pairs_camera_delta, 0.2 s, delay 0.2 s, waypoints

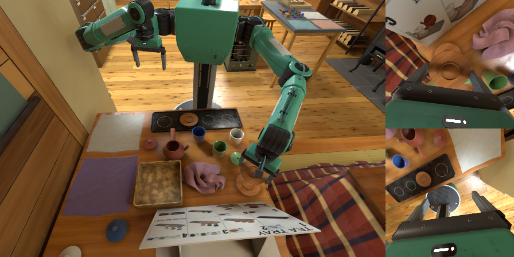R -186 -281 774, -2 65 76, -98 -15 10, 110. L 236 166 673, -2 65 76, -76 -50 40, 102. Base. Camera 725, 2 -65 -76

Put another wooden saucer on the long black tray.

R: position x=-1 y=+0 z=+1 rotation rx=-0.1 ry=+0.0 rz=+0.0 | L: position x=-20 y=-51 z=+17 rotation rx=+0.2 ry=+0.1 rz=-0.1 grip=-3
